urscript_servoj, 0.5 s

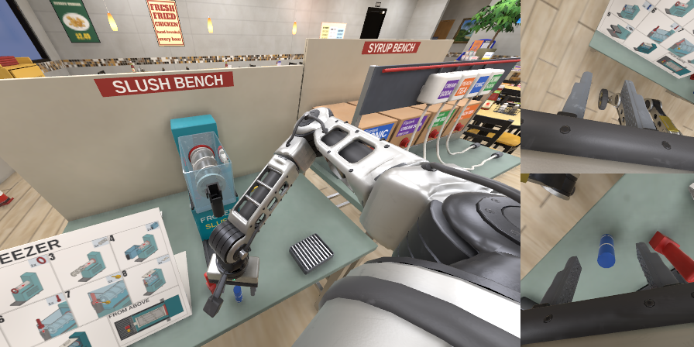R joints 88 34 -126 124 -114 59 -39, 286 -124 62, -2 2 -100, 69 72 0, 70. L joints 106 104 -76 128 -77 96 27, 303 394 366, 33 -10 -94, 0 -99 10, 38. Torso joints 447. Base. Head -39 37. Camera 108 -55 575, 62 -50 -60, -63 -78 0
servoj([1.5307, 0.5948, -2.2078, 2.1677, -1.9885, 1.0379, -0.6844]) # right
rq_move(92) # right
servoj([1.8587, 1.8121, -1.3210, 2.2366, -1.3494, 1.6785, 0.4796]) # left
rq_move(167) # left
set_torso([0.447])
set_base([0.000, 0.000, 0.0000])
set_head([-0.6821, 0.6446])

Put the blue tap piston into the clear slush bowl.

servoj([1.5305, 0.5954, -2.2091, 2.1677, -1.9904, 1.0364, -0.6836]) # right
rq_move(170) # right
servoj([1.8569, 1.8125, -1.3200, 2.2368, -1.3492, 1.6780, 0.4797]) # left
set_base([0.000, 0.000, 0.0001])
